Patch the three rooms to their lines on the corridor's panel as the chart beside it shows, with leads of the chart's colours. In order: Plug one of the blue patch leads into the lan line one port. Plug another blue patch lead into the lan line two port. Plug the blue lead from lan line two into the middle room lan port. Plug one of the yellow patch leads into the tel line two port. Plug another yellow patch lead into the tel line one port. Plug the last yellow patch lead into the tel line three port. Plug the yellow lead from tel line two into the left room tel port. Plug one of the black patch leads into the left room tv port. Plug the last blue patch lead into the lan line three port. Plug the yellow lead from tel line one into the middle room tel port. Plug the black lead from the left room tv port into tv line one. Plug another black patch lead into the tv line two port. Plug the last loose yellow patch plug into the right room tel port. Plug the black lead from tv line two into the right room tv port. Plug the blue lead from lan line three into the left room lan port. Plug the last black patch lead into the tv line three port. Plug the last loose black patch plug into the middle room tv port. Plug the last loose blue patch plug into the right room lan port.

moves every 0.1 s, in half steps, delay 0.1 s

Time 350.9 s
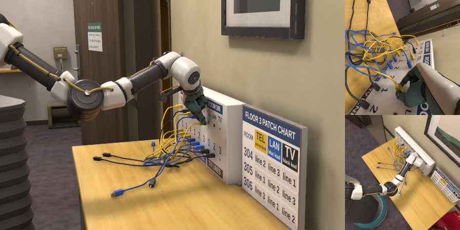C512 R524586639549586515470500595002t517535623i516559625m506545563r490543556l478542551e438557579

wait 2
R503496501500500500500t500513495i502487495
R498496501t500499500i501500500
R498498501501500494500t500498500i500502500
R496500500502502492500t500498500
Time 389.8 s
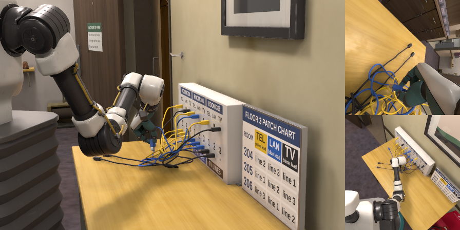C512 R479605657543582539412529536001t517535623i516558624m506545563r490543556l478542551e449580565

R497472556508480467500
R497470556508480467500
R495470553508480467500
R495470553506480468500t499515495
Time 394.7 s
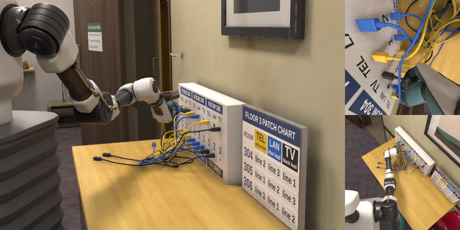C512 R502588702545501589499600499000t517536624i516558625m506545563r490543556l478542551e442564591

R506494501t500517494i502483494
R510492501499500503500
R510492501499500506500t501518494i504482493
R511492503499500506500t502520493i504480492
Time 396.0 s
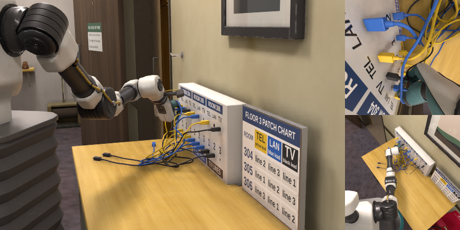C512 R504588703545504589495600498000t514537624i517559626m506545563r490543556l478542551e445562593

R500496500500500500500t502495500i499503499m500499510r500498507l501498504
R498498501t501491501i498507500m500500506r500497508l501497507
R497500502499500503500t501491501i498509500m500500503r500498506l501498506
R495502503t500492500i498508500m500500502r500499503
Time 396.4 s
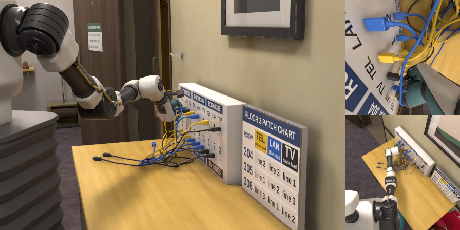C512 R504588703545504589495600498007t515531624i515563625m506544571r490540563l479539557e445562593

R491498501t500494500m500500502r500500502l500500502
R485496498499500503500m500500502
R480496494t501498500m500500502
R478496495499500503500
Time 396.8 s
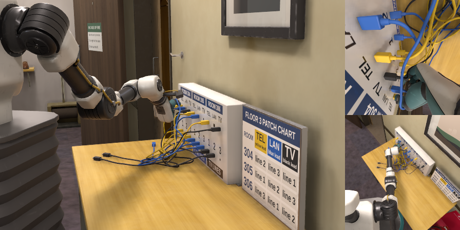C512 R502589703545506589492600497017t515524624i515569625m506544573r490540566l478539559e443562593

R482498494t501500500
Rt500501500i500499500
Ri501498500
R497494499t500502500i501497500
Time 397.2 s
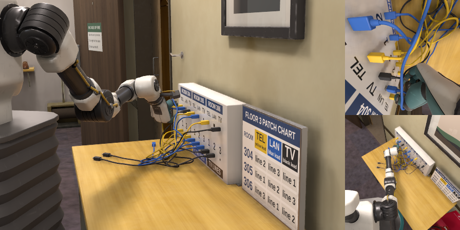C512 R500589703545506589492600497016t516525624i515569625m506543574r490540566l478539559e442563592

Rt499501500i500498500
Rt499501500
Rt499501500
hold
R497494499
hold
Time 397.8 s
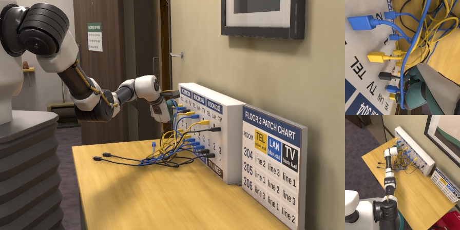C512 R500589703545506589492600497013t515527624i515567625m506543574r490540566l478539559e442563592

hold
hold
R499492494t500504500i500496500
R501486490
R501488490t500504500i500496500
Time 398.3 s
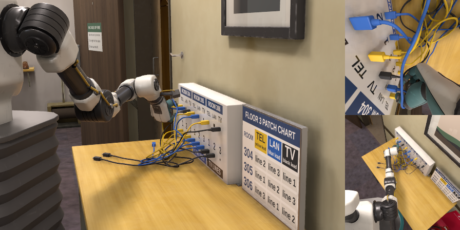C512 R500588702545506589492600497009t515530624i515565625m506543574r490540566l478539559e442563592

R500492496503500501500t500504500i501495500
R499496498t500503500
Rt500503500i501495500
R499496498t499503500i500495500
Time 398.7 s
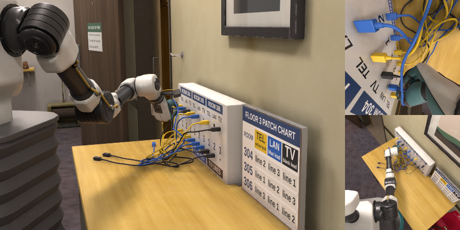C512 R501587702545506589491600498002t515535624i516560625m506543574r490540566l478539559e443564591

R500496500t499503500i500495500
R501498502t500504500i500495500
R503498505t501505498i501494498
R509494506t501508498i501491497m500500498r500500498l500500499
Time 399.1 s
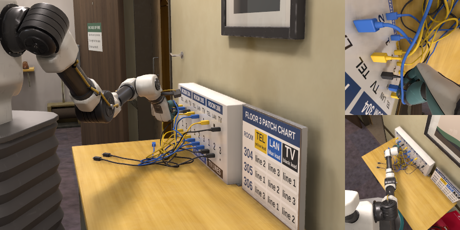C512 R501588702545506589491600498000t514537625i516556626m506544574r490540566l478539559e443564591

R515490505t502509498i502491497l500501498
R521488503t502508498m500500497r500500497
R525488503499502498500
R525488503l501500499
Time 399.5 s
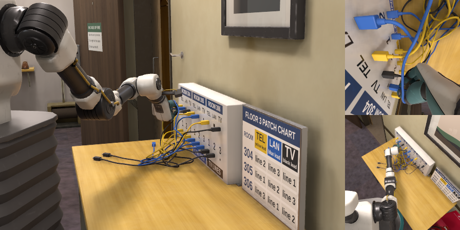C512 R502587703544506589490600498000t513539624i516557626m506544572r490540564l478540558e444562592

R525490503
Rt503508498i502488496
hold
Rt503509498i502487496m500500499r500501499
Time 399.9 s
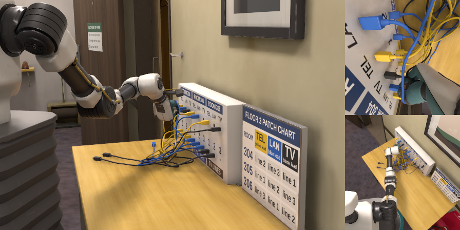C512 R503587703545507589490599497000t512539624i516558626m506544571r490540563l479540557e445561593

Rt504510497i503485495l500500499
hold
R513492502t503509497i502486495
R504494500500500500500t503501498i501493497m500500501r500500501l500500501
R500496500t502493500i500502499m500500502r500500502l500499502
R499496498t502491500i499506499m500499503l500499503
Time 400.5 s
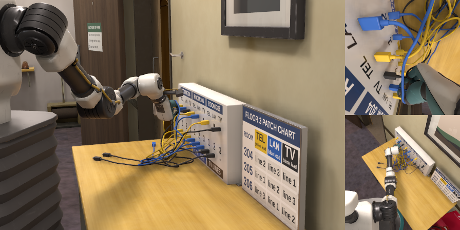C512 R503587703545507589490599497000t513538624i516557626m506544571r490541563l479540557e445561593

R497494495t502492501i499507500m500500502r500500502l500500502
R492494486t502493501i499506500m500500502r500500502
R483494476
R476494465i500503500r500499501
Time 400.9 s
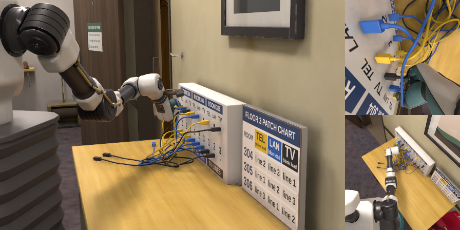C512 R502588701545507589490599497008t515530624i515564625m506544574r490541565l478539559e444563592

R473494456
R468494445i500499500
R460496440
R452496441i500498500
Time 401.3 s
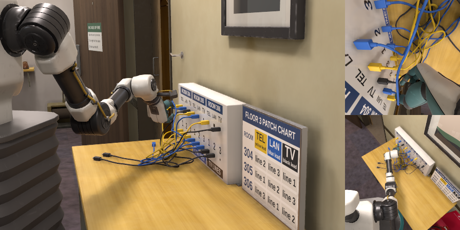C512 R497587692545507589490599497011t516528624i515565625m506544574r490540566l478539559e440571584

R443494450t500501500
R434490466t500502500
R443490481
Rt499502500
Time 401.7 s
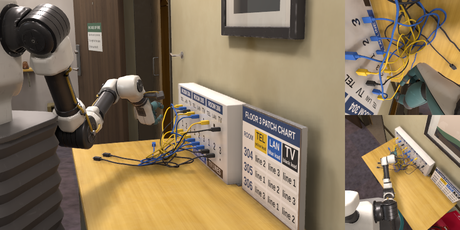C512 R484586683545507589490599497009t516529625i515564625m506544574r490540566l478539559e429579575

R492496498
hold
R499496498
Rt500495500i500505500
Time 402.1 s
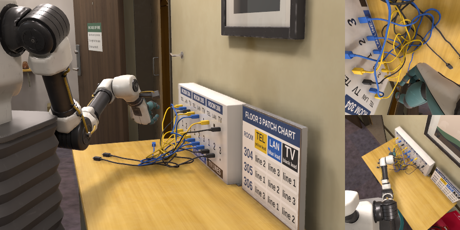C512 R483586683545507589490599497008t515531625i515564625m506544574r490540566l478539559e428579575

R496490493502502503500
R498484489503504508500
R504486488504508514500
R510494486507512519500
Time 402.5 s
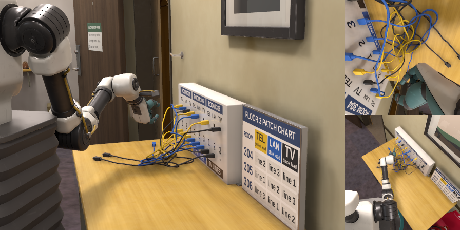C512 R483585681546508588486599499015t515526625i515568625m506544574r490540566l478539559e428579574

R515498486509516525500
R516500483509518530500
R515498482508518532500
R512498481508518532500
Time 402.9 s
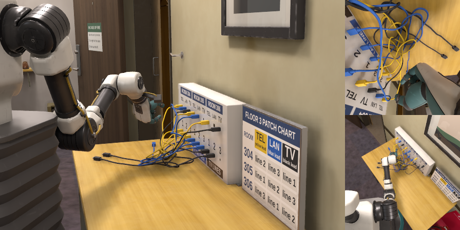C512 R487585678554512583468595507015t515526625i515568625m506544574r490540566l478539559e432580573

R510500482507518531500
R509500480507518531500
R509500480507518534500
R506500480507518534500
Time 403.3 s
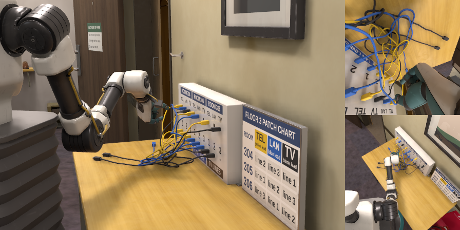C512 R490586674561521577450585517015t515526625i515569625m506544574r490540566l478539559e437580571

R505500481507520534500
R503500479505518535500
R502496480505518535500
R501496478504518533500
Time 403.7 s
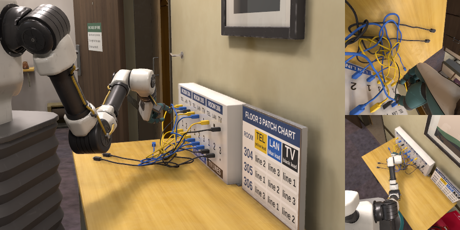C512 R492587670564534569433569527015t515526625i515569625m506544574r490540566l478539559e443580568

R499498479502518534500
R496498479502516534500
R495498477502516534500
R494498478501516532500
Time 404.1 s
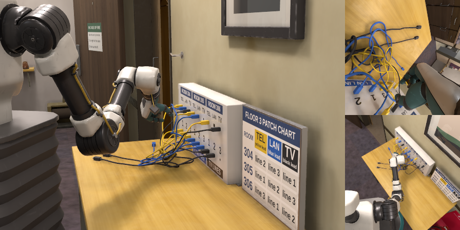C512 R492588666562548562423551538015t515526625i515569625m506544574r490540566l478539559e448580565

R492494479499516533500
R489494479498516534500
R488494477498516534500
R487494475497516533500
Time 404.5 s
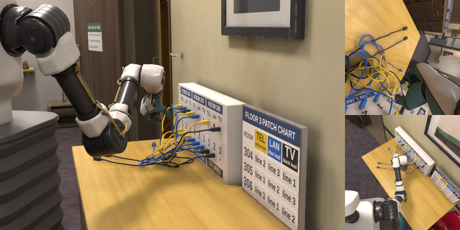C512 R490588661556563555418532547015t515526625i515569625m506544574r490540566l478539559e454580561

R485492476497516533500
R484492477495516534500
R483490476493514535500
R481490474492514536500
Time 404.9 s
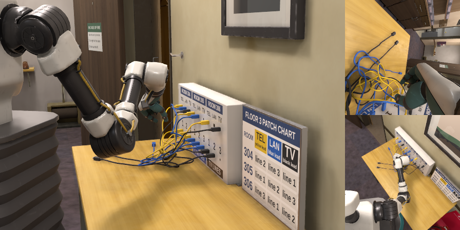C512 R487588656545576547418514555015t515526625i515569625m506544574r490540566l478539559e460579557

R479490473490514537500
R476490473489514535500
R475488471488514533500
R475486471487514532500
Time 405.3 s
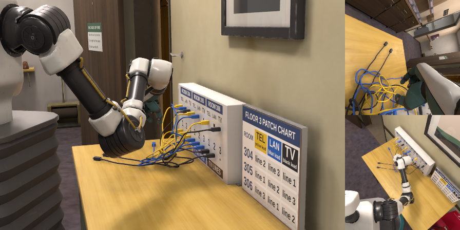C512 R482587650528589537422499563015t515526625i515569625m506544574r490540566l478539559e466577552

R475486471485514533500
R475486471484514531500
R474486469483514529500
R471486468483512529500
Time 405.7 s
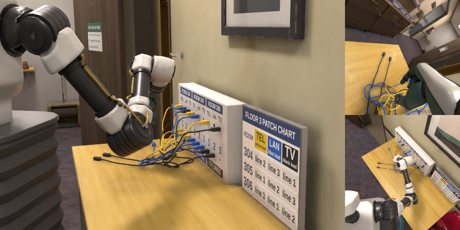C512 R477585644511596525431489571015t515526625i515569625m506544574r490540566l478539559e472575548

R471484468478512530500
R471484468477514531500
R472482470477514528500
R471484468476512526500
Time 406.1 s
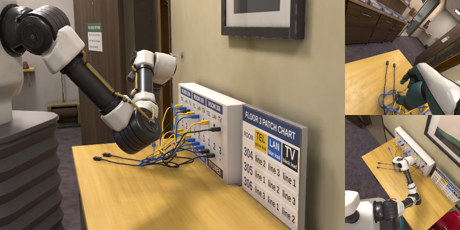C512 R471582637492599510440487579015t515526625i515569625m506544574r490540566l478539559e477572544

R473482467475512525500
R474482469474512523500
R477482474473510521500
R478484480475510520500
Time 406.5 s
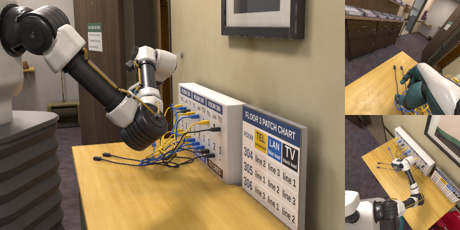C512 R465579629475597494449492586015t515526625i515569625m506544574r490540566l478539559e481568541

R483486484479508515500
R488488488483506511500
R491492494490504506500
hold
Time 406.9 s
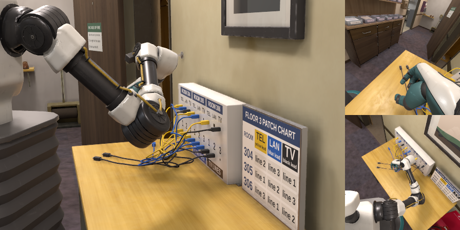C512 R462577626465592482454500589015t515526625i515569625m506544574r490540566l478539559e483567542

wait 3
R498498501
R498500501
hold
hold
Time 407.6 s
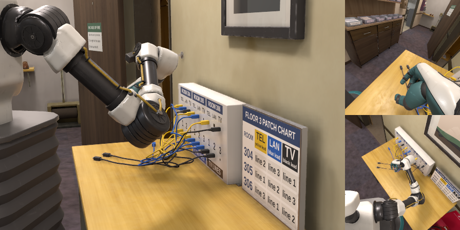C512 R462577626464592482455500589015t515526625i515569625m506544574r490540566l478539559e483567542

hold
B501502499
B506508495
B513519488
B520529482
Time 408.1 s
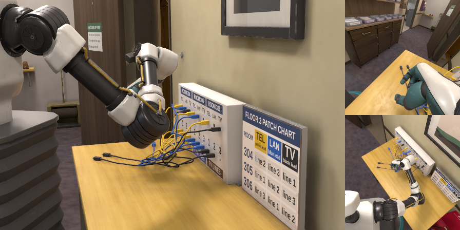C512 R462577626464592482455500589015t515526625i515569625m506544574r490540566l478539559e482567543

B525537476
B530544472
B534548470
B536551468
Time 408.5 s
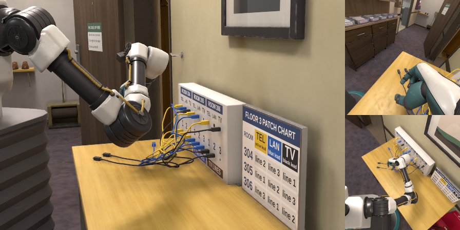C512 R454577635463592485462500592015t515526625i515569625m506544574r490540566l478539559e468568551

B537553465
B536550467
B535549468
B531545471
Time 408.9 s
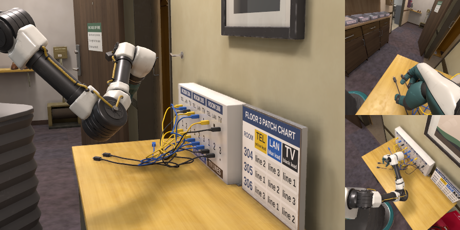C512 R446577649462592488471500596015t515526625i515569625m506544574r490540566l478539559e452567563

B525537476
B521530481
B514520487
B507511493
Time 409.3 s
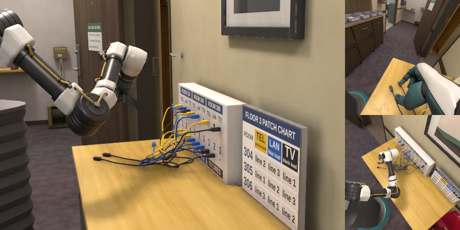C512 R441577661461592491479501598015t515526625i515569625m506544574r490540566l478539559e441566573

hold
hold
hold
hold
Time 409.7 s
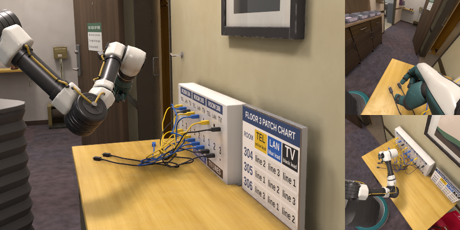C512 R441577661461592492480500598015t515526625i515569625m506544574r490540566l478539559e439566574

hold
hold
hold
hold
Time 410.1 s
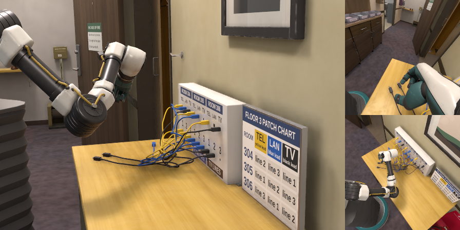C512 R440577661461592492480500598015t515526625i515569625m506544574r490540566l478539559e438567575

hold
hold
hold
R495504503500506500500
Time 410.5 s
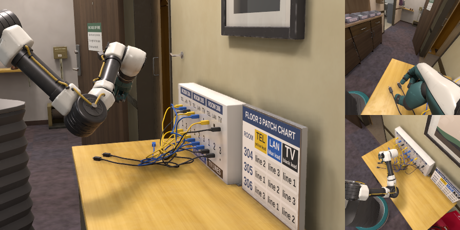C512 R441577661461592492480500598015t515526625i515569625m506544574r490540566l478539559e439567575

R490512504499512503500
R487522506500518504500
R485528507500524504500
R482536509500530507500
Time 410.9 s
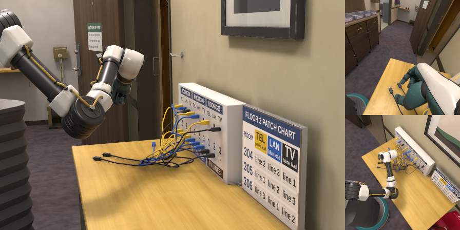C512 R439580662459591494487500599015t515526625i515569625m506544574r490540566l478539559e437568573

R479542508500534507500
R477548509500536507500
R479552508501536506500
R480554510503536508500
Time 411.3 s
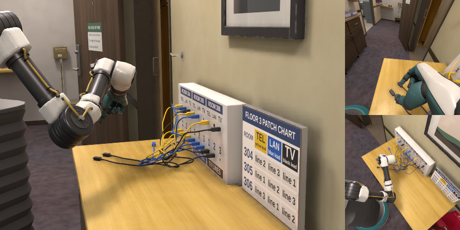C512 R435590664454588506513500599015t515526625i515569625m506544574r490540566l478539559e424577568

R477556509503536508500
R477560509503534508500
R479564508503534505500
R482566509502530503500
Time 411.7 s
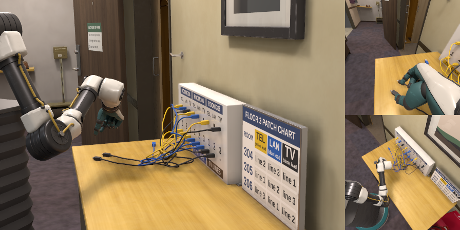C512 R431602666452585519537500593015t515526625i515569625m506544574r490540566l478539559e407585566

R485562507502522503500
R489552505501512502500
R494540501
R497522502500502500500
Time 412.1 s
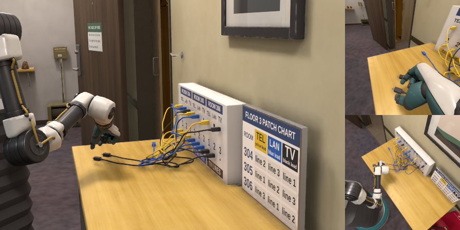C512 R429613668453584527549500587015t515526625i515569625m506544574r490540566l478539559e398587567

hold
hold
hold
hold
R505508511504500507500
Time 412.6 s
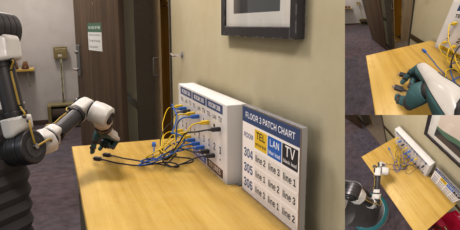C512 R429616668453584527550500587015t515526625i515569625m506544574r490540566l478539559e396588567

R507520519508500514500
R509530523509500515500
R506530517508500516500
R504528510
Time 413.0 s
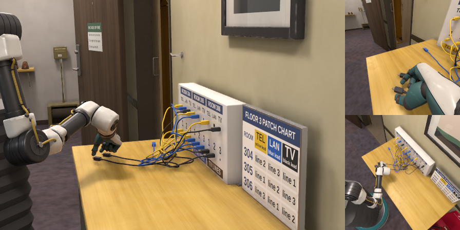C512 R430620671447579531550500587015t515526625i515569625m506544574r490540566l478539559e399587568

R500524504502500503500
R497518502
R498510501
R498504501
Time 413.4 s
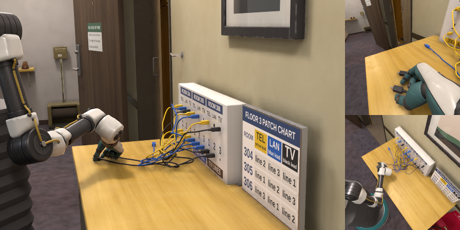C512 R430625672443575532550500587015t515526625i515569625m506544574r490540566l478539559e400587569

hold
hold
Rt498511500i500489500
hold
Rt498507500i500492500
